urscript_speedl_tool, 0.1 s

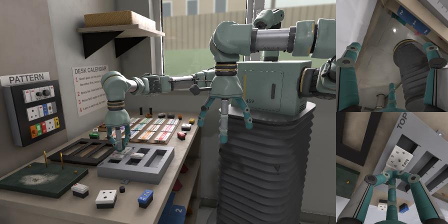R -191 325 760, 0 100 0, 96 0 -29, 0, tips 0 -5 147, 6 4 146, -5 3 147. L 154 200 589, 0 100 0, -71 0 70, 142, tips 0 82 147, 71 -41 147, -71 -41 147. Base. Camera 398, -1 24 97, 100 3 0

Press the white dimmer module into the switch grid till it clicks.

speedl(in_tool([0.005, 0.007, 0.029, 0.00, 0.00, 0.00]), a=5) # right
rq_move(255) # right
set_thumb([0.000, 0.000, 0.000]) # right
set_index([-0.017, -0.010, -0.005]) # right
set_middle([0.017, -0.001, -0.013]) # right
speedl(in_tool([-0.005, -0.004, -0.003, 0.00, 0.00, 0.00]), a=5) # left
rq_move(0) # left
set_thumb([0.000, 0.000, 0.000]) # left
set_index([0.000, 0.000, 0.000]) # left
set_middle([0.000, 0.000, 0.000]) # left
set_base([0.000, 0.000, 0.00])
